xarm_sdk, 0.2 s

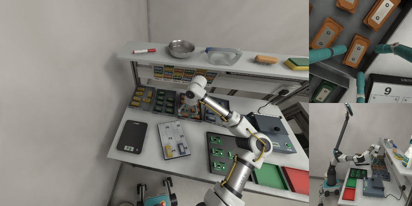R 649 -309 44, -8 3 -100, -94 32 9, 55, tips 0 -34 200, 29 17 199, -29 17 199. Base. Camera 312 -20 738, 56 -9 -82, -16 -99 0
arm.set_servo_cartesian([649.1, -308.8, 43.6, 175.1, -0.1, -108.7])
arm.set_gripper_position(268)
arm.move_thumb(0.0, -34.3, 199.9)
arm.move_index(29.4, 16.9, 199.2)
arm.move_middle(-29.3, 17.0, 199.3)
base.move(0.0, 0.0, 0.0)

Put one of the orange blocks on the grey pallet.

arm.set_servo_cartesian([649.6, -308.4, 24.7, 175.0, -0.1, -105.0])
arm.set_gripper_position(269)
arm.move_index(29.5, 16.9, 199.1)
arm.move_middle(-29.5, 16.9, 199.2)
base.move(-0.2, 0.0, 0.0)
